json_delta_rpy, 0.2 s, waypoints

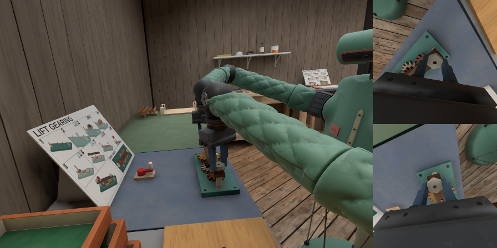R 697 -61 95, 0 0 -100, -100 4 0, 35. L 682 199 96, 1 0 -100, 81 59 0, 35. Base. Camera 760 764 380, 2 -97 -25, -100 0 -7

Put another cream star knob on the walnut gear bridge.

{"right": {"position": {"x": 0.2, "y": 0.4, "z": -2.3}, "rotation": {"roll": 0.0, "pitch": 0.0, "yaw": 0.1}, "grip": 0.42}, "left": {"position": {"x": -1.7, "y": -0.4, "z": -3.6}, "rotation": {"roll": 0.3, "pitch": 0.2, "yaw": -0.1}, "grip": 0.42}, "base": {"forward": -0.1, "left": 0.0, "turn_left": 0.0}}
